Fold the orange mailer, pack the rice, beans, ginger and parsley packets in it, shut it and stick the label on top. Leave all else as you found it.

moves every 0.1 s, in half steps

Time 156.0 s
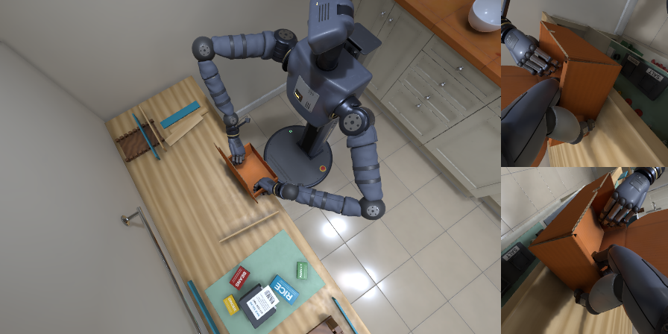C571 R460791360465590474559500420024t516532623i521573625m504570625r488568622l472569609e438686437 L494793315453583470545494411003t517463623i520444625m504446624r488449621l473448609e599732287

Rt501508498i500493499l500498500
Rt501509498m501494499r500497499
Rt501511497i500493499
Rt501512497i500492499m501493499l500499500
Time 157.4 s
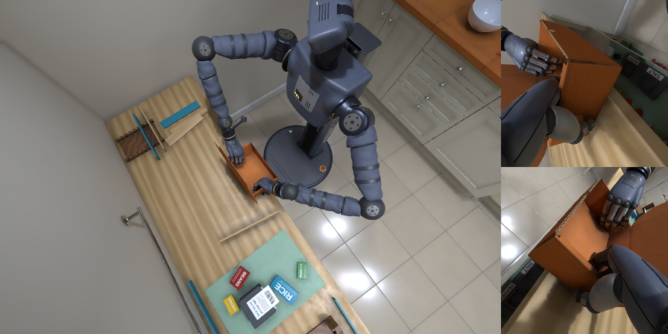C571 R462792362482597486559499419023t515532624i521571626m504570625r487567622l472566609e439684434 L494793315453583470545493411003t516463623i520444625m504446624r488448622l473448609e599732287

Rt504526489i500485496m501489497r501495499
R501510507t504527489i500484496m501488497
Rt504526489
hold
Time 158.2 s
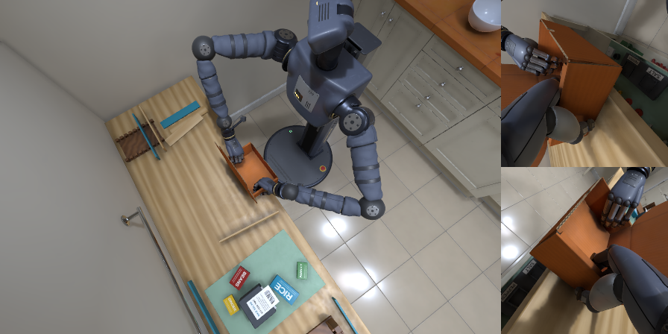C571 R462792362483598487559500420015t515536622i521567625m504566625r488565621l472566609e439684435 L494793315453583470545493411003t516463623i520444625m504446624r488448622l473448609e599732287

hold
hold
hold
hold
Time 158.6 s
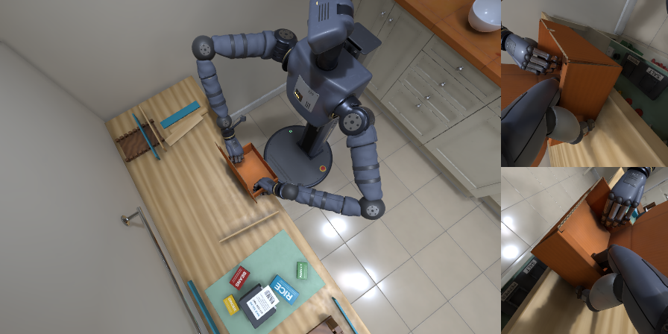C571 R462792363483598487559500420011t515538622i521565624m503564624r488563621l472564609e439684435 L494793315453583470545493411003t516463623i520444625m504446624r488448622l473448609e599732287

hold
Rt505522490i499488497m501492498r500497500l500499500
hold
hold
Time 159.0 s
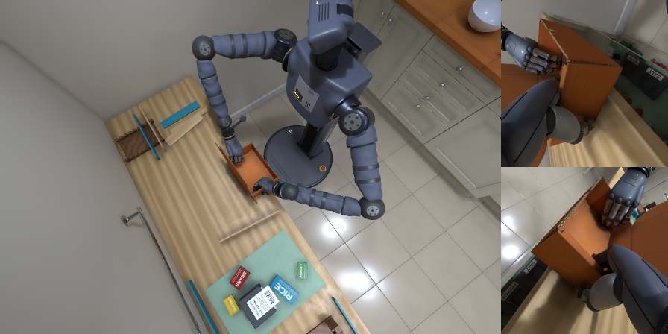C571 R462792363483598487559500419009t515539622i520563624m504563624r487562621l472564609e439683435 L494793315453583470545493411003t516463623i520444625m504446624r488448622l473448609e599732287

Rt505523490m500492498r500496499l501498500
hold
Rt505523490i500490497
Rm501493498r501497499l500499500
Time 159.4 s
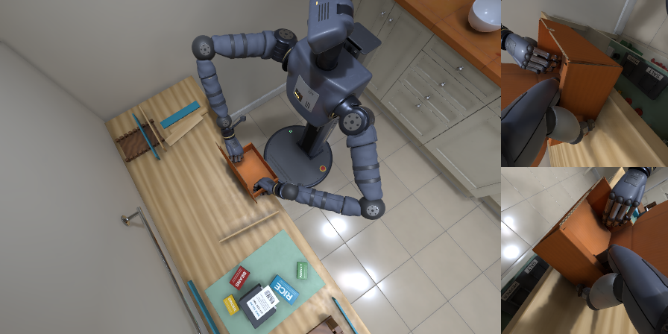C571 R462792363483598487559500419004t515542621i520561624m503561624r487561621l473562609e439683435 L494793315453583470545493411003t516464623i520445624m504446624r488448622l473448609e599732287

Ri500490497m501492497r501498500 L504520495
hold
hold
Rr500497499
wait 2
R499502497
hold
Rt504522490i500489496r500497499l500498500
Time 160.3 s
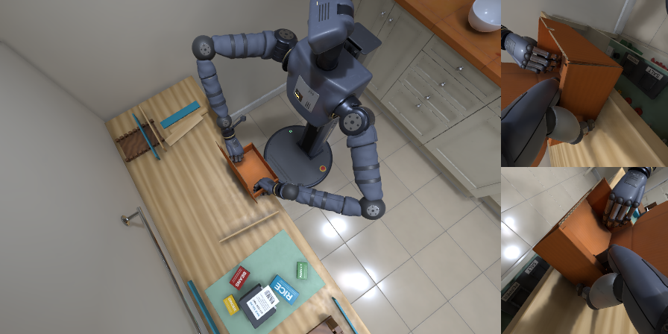C571 R462792363483598488560500420004t516542622i520561624m504561625r488560621l473561609e439683435 L494793315453583469545493411003t516464624i520445624m504446624r488448622l473448609e599732287

hold
R499502497
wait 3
Rt503518492i500491497m500493498
Rt501507497i500497499m500497499r500499500
Rt500499500i500501500m500501500r500501500l500501500
Rt500498500i500502500m500502500r500502500l500502500
Ri500502500m500502500r500502500l500503500
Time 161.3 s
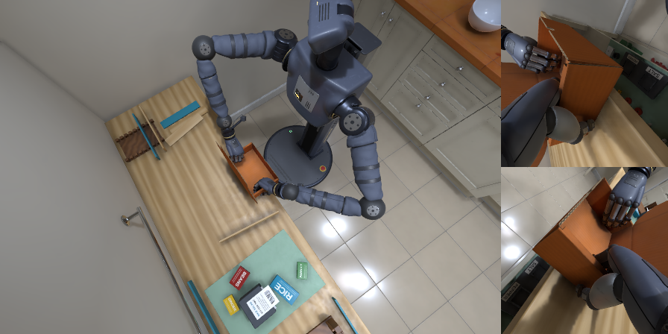C571 R462792363483598488560500420007t515540622i521563624m504562625r488562621l472561609e439683435 L494793315453583469545493411003t516464624i520445624m504446624r488448622l473448609e599732287

Rt500499500
R498502499499500502500l500501500
R497500497493500510500
R496500494485500519500t500501500i500499500r500499500l500499500
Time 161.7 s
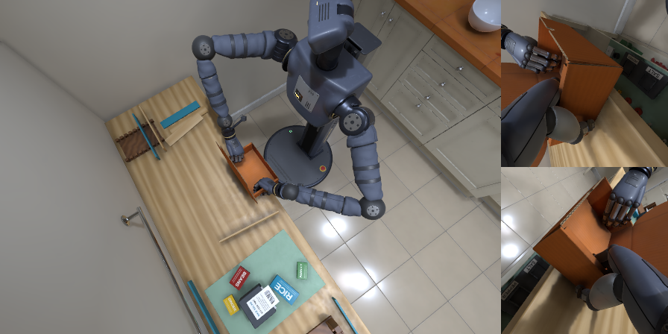C571 R462792363481597487559500420009t515539622i521564625m504564625r487563621l473563609e439684435 L494793315453583469545493411003t516464624i520445624m504446624r488448622l473448609e599732287

R494498493482500525500
R494496493481500527500t500493502i500500501m500499500r500501500l500503500
R493494492481500527500t500490502i500499501
R493494492482498525500t500497502m500497500r500497500l500495500e492528523
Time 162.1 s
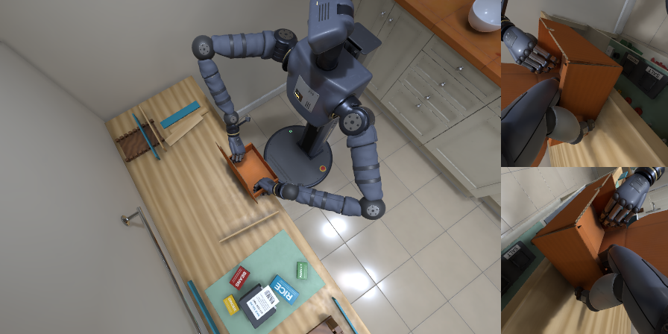C571 R460791362462588473559500419014t515534624i521564625m504563625r487563621l473565610e438687439 L494793315453583469545493411003t516464624i520445624m504446624r488449621l473448609e599732287

R494498493489498515500t500503501i500495500m500495500r500496500l500494500e492528523
R496504498496500505500t500505500i500495500m500495500r500496500l500494500e495520515
R498510499t500506500i500494500m500501500r500495500l500494500e497522512
R498516499t500506500i500500499m500501500l500494500e498526510
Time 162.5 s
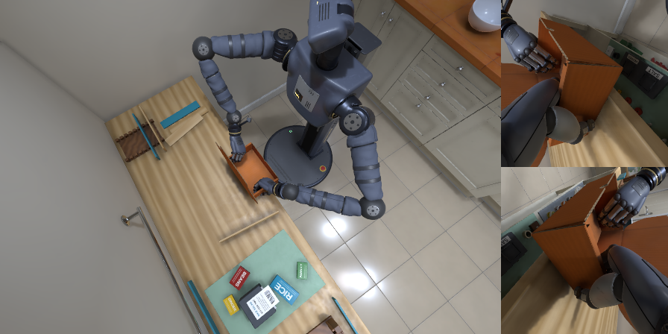C571 R460791361456584467560500420008t515537625i521559626m504560626r487559622l472558610e436692442 L494793315453583469545493411003t516464624i520445624m504446624r488449621l473448609e599732287

R496520498t500504500r500501500l500499499e497522507
R496520500t501511496i499493498m500496499r500498499l501498499e498522504
R497516501t503522490i499486496m500492497r501497499e498514504
Rt504530484i499482494m500491496r501496499e499508502
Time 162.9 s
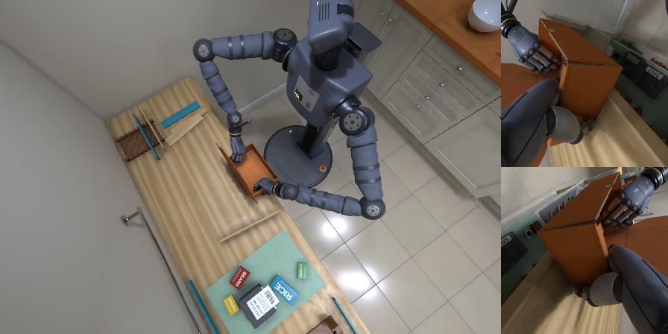C571 R460793361456583467560500420005t515538625i521558625m504558625r487558621l471557610e436695443 L494793315453583469545493411003t516464624i520445624m504446624r488449621l473448609e599732287

Rl502497499
Rt504530485m501493497r500496499
R497510501
R496506498e500506500 L500512496499500497500
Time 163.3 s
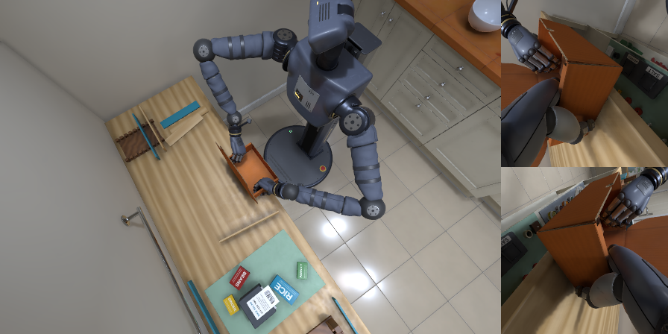C571 R460793360456583467560500420003t515538624i521557625m504557625r487557622l471556609e436695443 L494793315453583469545493411003t516464624i520445624m504446624r488449621l473448609e599732287

R495502496502504501500e499510506 L494506493500502500500
R489500486500508500500 L475504478500508500500
R480500476500514500500e500510489 L456502461498514499500
R474500464500518500500e500516485 L442502450500518500500
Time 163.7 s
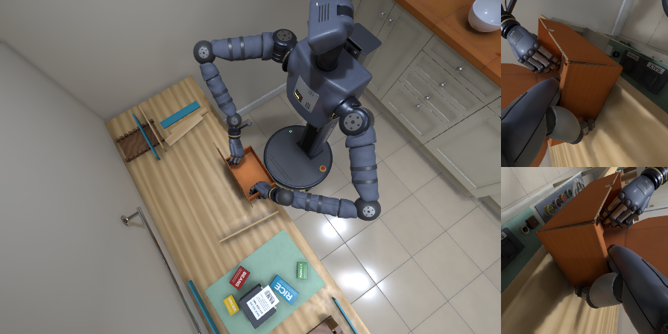C571 R456792357453583470554500416003t515538624i521557625m504557625r487557622l472556609e436697443 L488793309451583472539492408003t517464624i520445624m504446624r488449621l473448609e595732286

R474502464500520500500e501520483 L439502451500518500500t502475489i500514495m501505498
R478500466500520500500e503520479 L440502453500520500500t502474488e464512501
R478500466500518500500e503514473 L441504451500520500500t502472487i499514494
R475500463498518499500t504530486l500498500e505508469 L437504450500520500500t500472487m500505497
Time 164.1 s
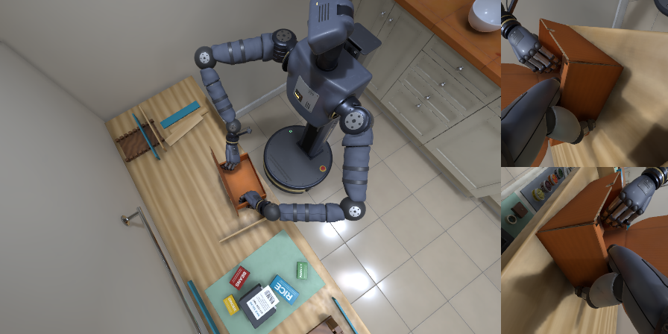C571 R451792350450583478542501409003t515538624i521556625m504557625r487556622l472556609e436700439 L475793298447583480525493403003t517464624i521445625m505446624r488449621l473448609e582735286

R475500463498520499500 L437504450498520499500
R477500463500520500500 L436504452498520499500
R475500463500520500500 L436502452500518500500
R474502464500520500500 L438504452500518500500
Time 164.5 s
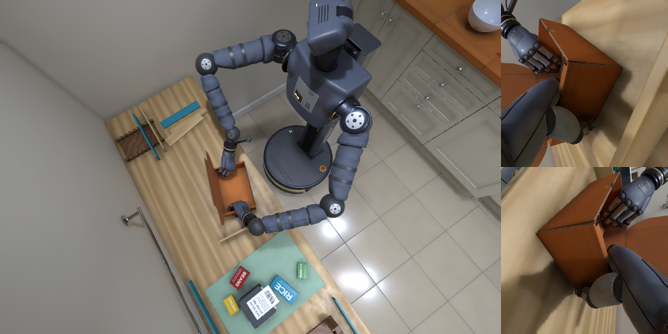C571 R446792344447583484529501404003t515538624i521556625m504557625r487556622l471555610e438701431 L463793289445583487512492401003t517464624i520445625m504446624r488449621l473448609e564737289

R477502468499518502500e506526483 L442504454500518500500e391480537
R485502480497512501500e502524495 L463502470500512500500
R492502494e502510496 L485502489t501474489
Re500502500
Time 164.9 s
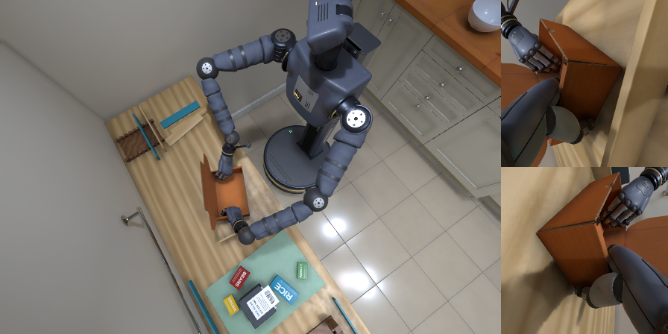C571 R443793339446583488521500402003t515538624i521556625m504557625r487556622l471556610e439704428 L455793283444583492503493400003t516463624i520444625m504446624r488448621l473448609e548734294

Lt502473487i500515493
Rt503526488i499486494m500495498 Lt501476490i500513495m500505498r500503499
Rt501511496i500494498m500498499r500499499l500499500 Lt500490497i500506498m500502499r500501499
Rt500499500i500501500m500501500r500501500l500501500 Lt500501500i500499500m500499500r500499500
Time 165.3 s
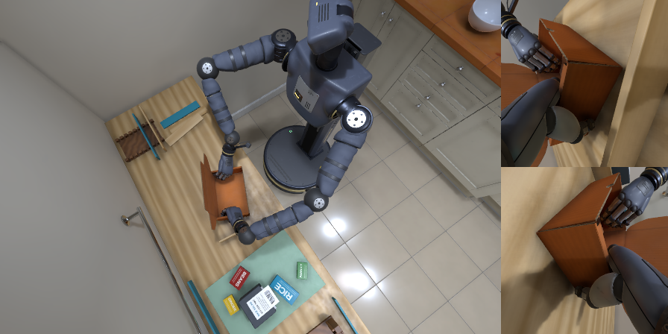C571 R443792339446583488521500402005t515537624i521557625m504557625r487557621l471556610e439704428 L455793283444583492503493400004t516464624i520444625m504445624r488448622l473448609e549734294

Rt500498500i500502500m500502500r500502500l500502500 Lt500502500i500498500m500498500r500498500l500498500
Rt500497500i500503500m500503500r500503500l500502500 Lt500503500i500497500m500497500r500497500l500496500
Rt500497500i500504500m500504500r500504500l500504500 Lt500504500i500496500m500496500r500496500l500495500
Rt500495500i500505500m500505500r500505500l501507499 Ll500496500
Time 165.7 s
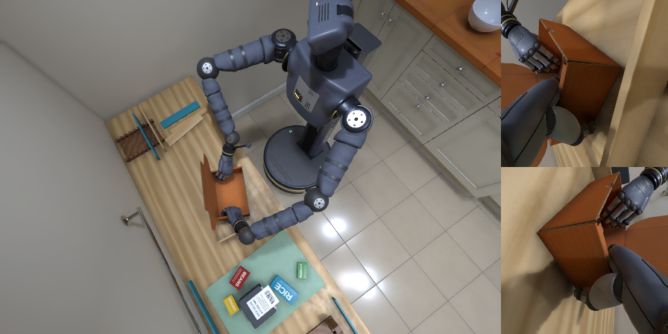C571 R443793339446583488521500402011t515534624i521560625m504561625r487560622l471559610e439704428 L455793283444583492503493400010t516467624i520442624m504442624r488445622l473444609e549734294

Ri500506500m500502500r500503500 Li500496501
R501500498i500506500m500501500r500502500l501505500 Lt500502500i500494501m500497500r500496500l500496500
R501496498t500492500i500513500m500507500r500508500l500510500 L500498500t499508500i500486501m500490500r500490500l500489501
R501488498t500497500i500508501m500503500r500503500l500504500 L502492501t499502500i501490501m500496500r500492500l500492500
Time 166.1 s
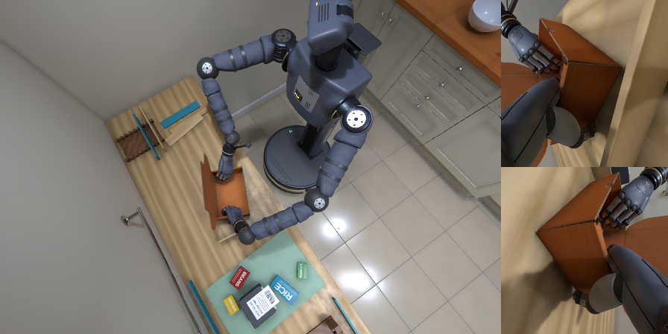C571 R443792339446583488521500402022t515529625i521568625m504565625r487565622l472567609e439704428 L455793283444583492503493400020t516471624i520436625m504437625r488439622l473438609e549734294

R508462501t500492500i500507500m500508500r500508500l500508500 L508462501t499508500i501484500m500491500r500488500l500488500
R516432503t500497500i500498500m500503500r500503500l500503500 L516428503t499503501i501496500m500497501r500495500l500494500
R518418508t500494500i500501500m500506500r500506500l500506500 L524414506500496500500t500507501i501498500m500493501r500493500l500492500
R517422516501498503500t500497500i500499500m500502500r500502500l500502500 L529418509500492500500t500503500i500502500e556470468
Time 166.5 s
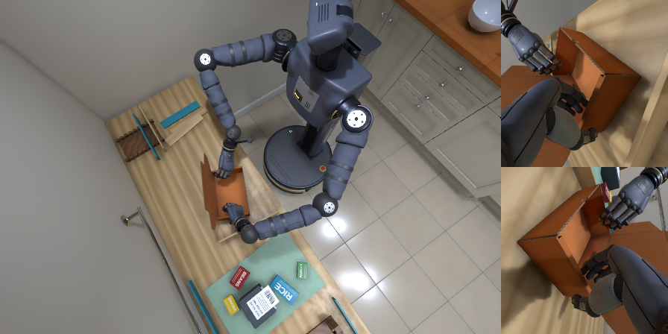C571 R446778340445583488521500402035t515522625i521573625m504573625r487573622l472575609e438695430 L459778283444583490506492400037t515479625i521425625m504428625r488427622l473426609e556730289

R506442525501496503500t500496500i500503500m500504500r500504500l500503500 L529434509502486501500t500504500i500499500m500495500r500495500l500495500
R496462533498494504500i500502500m500502500r500502500 L527450508504478502500t500501500i500501500m500499500r500499500l500498500
R487482544498492505500t500497500i500503500m500502500r500503500l500502500 L527468512504470500500t500503500i500498500m500498500r500498500l500497500
R481498551499490508500m500502500l500502500e492494558 L530480516506466501500
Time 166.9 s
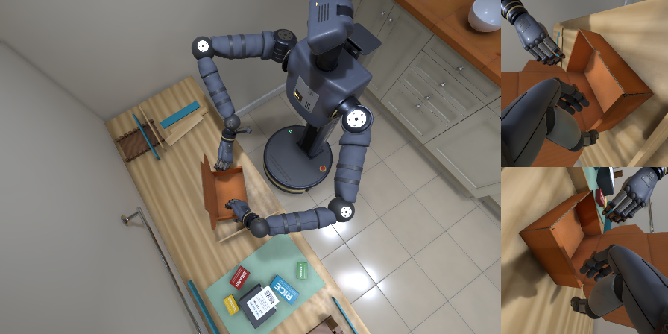C571 R445771348443581484526500404042t514518624i521575625m504575625r487576622l472578609e437688439 L466768285447583482524494403042t515482625i521425625m504425626r488424622l473421609e569726284

R478504554499490508500e493504558 L532486517505464502500t500503500i500497500m500497500r500497500l500498500
R479506552499492508500t501498500i500502500m500502500r500502500l500502500e491524573 L533488515505464502500
R480508555499490508500e494532581 L531486514504464502500t500503500i500498500m500497500r500497500l500498500
R477508556497490507500t500498500i500502500m500501500l500502500e500518579 L531488514504464500500t500502500
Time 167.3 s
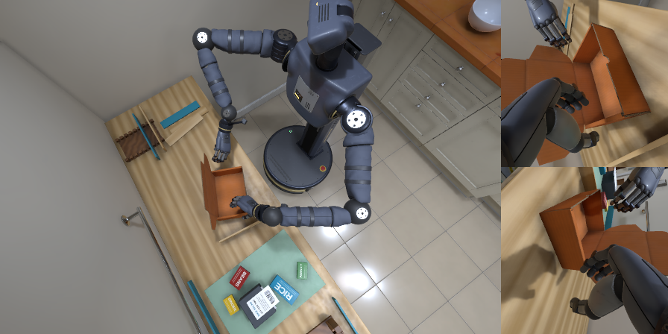C571 R440772360439577478534500406046t515517624i521577625m504577625r487578622l472580609e436692455 L473765288452583471550498413048t515485625i521422625m504421626r488421622l473419609e583724282

R477506556497490507500m500501500e506520575 L531486514505462502500t500502500i500498500m500498500r500498500l500497500
R478506554499490508500t500498500i500501500m500502500r500502500l500502500e509526577 L531488514505462502500t500502500i500498500
R478506554499490508500i500501500 L531486514506464501500t500502500i500497500m500498500r500498500l500498500
R478506554497490507500t500498500i500502500 L529486513506464501500t500502500
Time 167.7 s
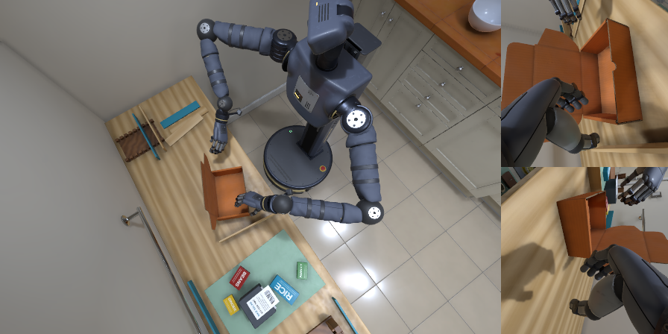C571 R435773371437572472541500409049t515515624i521579625m504579625r487580622l473582610e438696471 L480762291460583462571502430052t515487625i521419625m504419626r488419622l473417609e592721282

R478506554497490507500m500501500 L529488513504462500500t500502500i500498500m500498500r500498500l500498500
R478506554499490508500t500498500m500501500r500501500l500501500e524518572 L529488513504462502500t500502500i500498500m500498500r500498500
R478506554499490508500t500499500i500501500m500501500e528518570 L531486514505462502500t500503500i500498500m500498500r500497500l500498500
R478506554499492508500t500498500i500501500m500502500r500502500l500502500e529512563 L531486514506462501500i500498500m500498500
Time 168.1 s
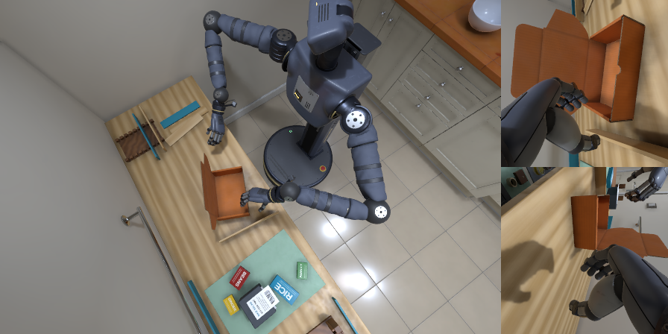C571 R430774383435568466548501412052t515513625i521580625m504580625r487581622l473583609e443699487 L487759294471584455588505453057t515489625i521417625m504417626r488416622l473414609e597720282

R478506554499492508500t500499500i500501500e529504557 L530488511504462500500t500502500i500498500m500498500r500498500l500498500
R478508554497490507500t500498500i500502500r500502500l500502500e530504555 L528488510504462502500t500502500i500498500m500498500r500498500l500498500
R477508556497490507500t500499500m500501500e533506552 L529486513504462502500t500502500i500498500m500498500r500498500l500498500
R477506556499490508500t500498500i500502500m500501500r500502500e535506549 L529486513506462501500t500503500i500498500m500497500r500498500l500498500
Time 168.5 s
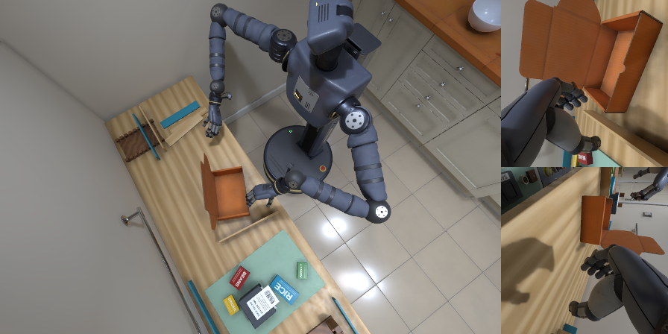C571 R425775395434563460554503416055t515512625i521582625m504582625r487583622l473585609e450701499 L494757296484586451598507480062t515492625i521415625m503415625r488414622l473411609e599721283

R478506554499490508500m500501500 L529486513506462501500i500498500r500498500
R476506553497490507500i500501500m500502500l500501500 L530488511504464500500t500503500i500498500m501498500r500498500l500499500
R476506553497490507500i500501500 L528488510504464500500i500498500r500498500
R478506554499490508500t500498500i500502500m500502500r500501500l500502500 L527486512504462502500t501502500i500497500m500498500r500498500l500498499
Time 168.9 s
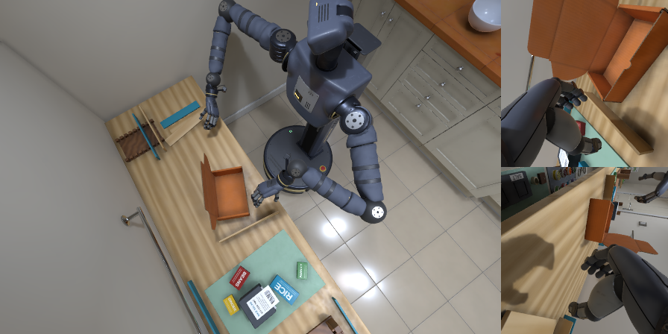C571 R420776406434558453560504420058t515510625i521583625m504584625r487584622l473586609e458703509 L501754299497588452599508508067t515495625i521412625m504412625r487412622l473410609e596723283

R478506554499490508500l500501500 L526486510504462502500i500498500r500498500
R476506553499492508500m500501500r500502500l500501500 L525488509504464500500t500502500i500498500m500497500r500498500l500497499
R476506553497492507500i500501500m500501500 L522488505504464500500r500498500l500499500
R478506554497490507500t500498500i500501500m500502500r500502500l500501500 L520486505504462500500t500503500i500498500m500497500r500498500l500498499
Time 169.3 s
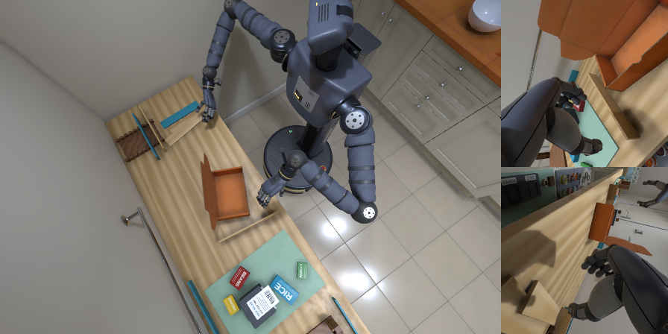C571 R415777418434554447565506424061t515509625i521585625m504585625r487586622l472588609e464704515 L506751300509589456593509536072t515496625i521410625m504409625r487409622l473407608e589726283

R478506554499490508500i500501500 L519486506504462500500r500498500e455506502
R477506551499490508500m500501500 L518486508504464500500m500499500e455502502
R484506536 L513492506503476499500e471504500
R493504515499498502500 Ll499497499
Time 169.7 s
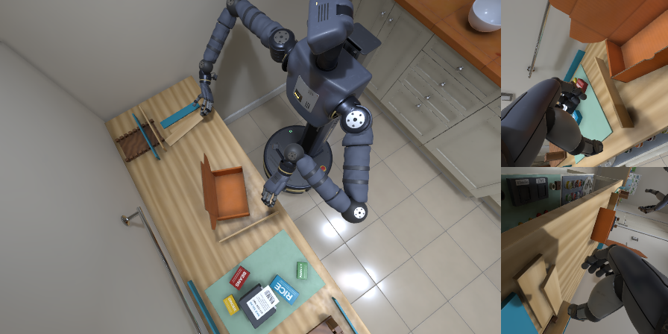C571 R411778427435550443569509428064t515507625i521586625m504586625r487587622l472589609e467703518 L510749302517591461583508555075t515498625i521409625m504408625r487408622l473410609e581727283

R500500500
L501500498
hold
hold
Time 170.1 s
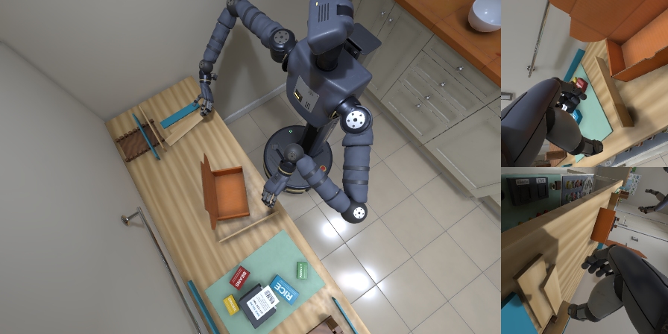C571 R411778426435550443569509428064t515507625i521586625m504586625r487587622l472589609e467703518 L510749302518590461583507555075t515498625i521409625m504408625r487408622l473408608e581727283

L502500501
R501498503 L504500500
L504500500
R502500501
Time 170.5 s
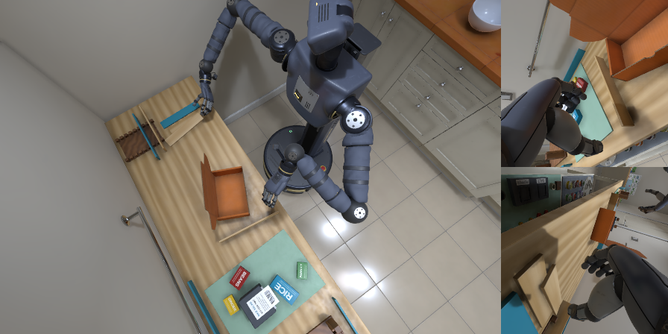C571 R411778427435550443569509428064t515507625i521586625m504586625r487587622l472589609e467703518 L511749302518590461583507555075t515498625i521409625m504408625r487408622l473408608e581727283

hold
hold
R485526493499500497500
R473550486
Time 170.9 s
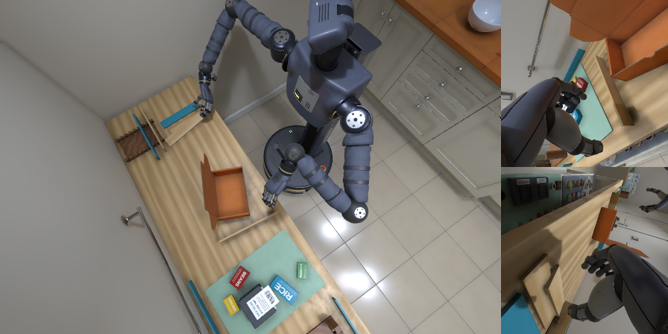C571 R410782426435550443569508428064t515507625i521586625m504586625r487587622l472589609e465704516 L511749302518590461583507555075t515498625i521409625m504408625r487408622l473408608e581727283

R472558483499500497500
R479552488499500497500i500499500r500499500l500499500
R488538492t501505500i500497500m500499500
R495526496t500503500i500498500m500497500r500497500l500499500
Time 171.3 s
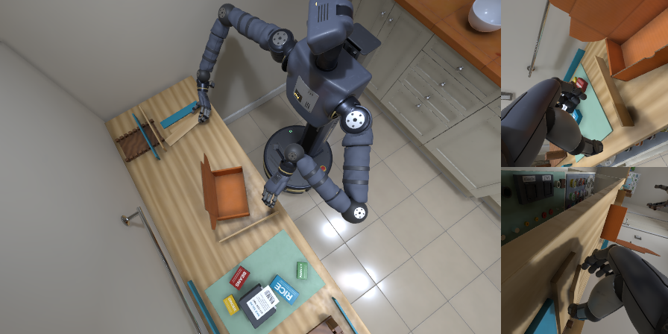C571 R406792423436551442570506429060t515509625i521584625m504586625r487586622l473587609e457708508 L510749302518590461583507555075t515498625i521409625m504408625r487408622l473408608e581727283

R498518499t500503500i500498500m500499500l500498500
R499510502t500507500i500495500m500497500
Rt500500499i501500500m500499500
Rt500498500 L500500500
